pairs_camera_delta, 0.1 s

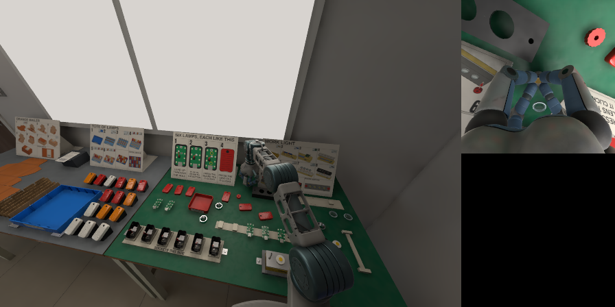R 111 179 951, 0 82 57, -87 -28 41, 13, tips 0 -16 155, 16 0 155, 0 16 155, -16 0 155. Base. Camera 711, 0 -82 -57

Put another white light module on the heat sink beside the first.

position x=+0 y=-9 z=-7 rotation rx=+0.0 ry=+0.2 rz=+0.2 grip=-13 thumb thumb_x=+0 thumb_y=+10 thumb_z=-5 index index_x=-19 index_y=+0 index_z=-11 middle middle_x=+0 middle_y=-18 middle_z=-11 ring ring_x=+18 ring_y=+0 ring_z=-11 | base forward=+0 left=+0 turn_left=+0.0
